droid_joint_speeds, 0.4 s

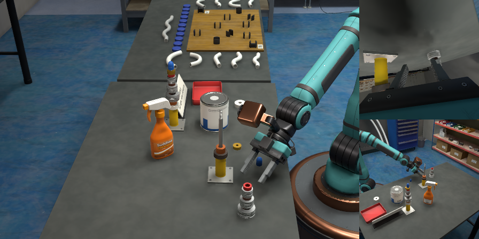R joints -33 -12 131 0 8 0, 566 325 57, 66 43 -61, -54 84 0, 58. Camera 939 1421 967, -12 -84 -53, -99 17 -4

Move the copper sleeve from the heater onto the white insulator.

[0.32, -0.13, -0.10, 0.05, 0.23, -0.04, 0.47]
